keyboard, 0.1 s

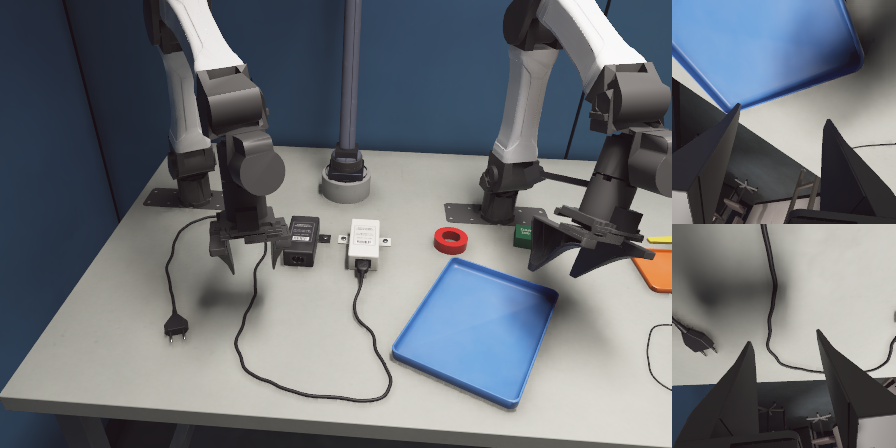R -118 528 654, 7 96 -26, 98 -2 19, 57. L 321 501 623, -24 91 -33, 92 32 21, 75. Camera 1404, 1 57 82, 100 -1 0

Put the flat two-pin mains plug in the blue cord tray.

R> a21 f2 s7 k2 q2
